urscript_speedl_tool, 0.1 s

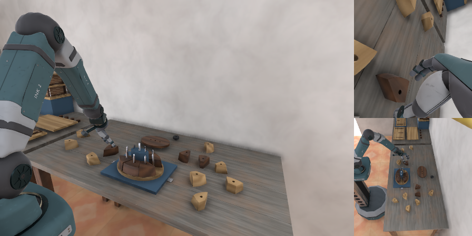R -330 449 850, 44 89 14, -58 16 80, 73, tips 15 3 124, 24 90 125, 6 91 125. Base. Camera 514, 1 34 94, 100 -3 0

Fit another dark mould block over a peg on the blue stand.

speedl(in_tool([-0.002, -0.002, 0.011, -0.21, 0.10, 0.51]), a=5)
rq_move(62)
set_thumb([0.000, 0.000, 0.000])
set_index([0.000, 0.000, 0.000])
set_middle([0.000, 0.000, 0.000])
set_base([0.000, 0.000, 0.00])
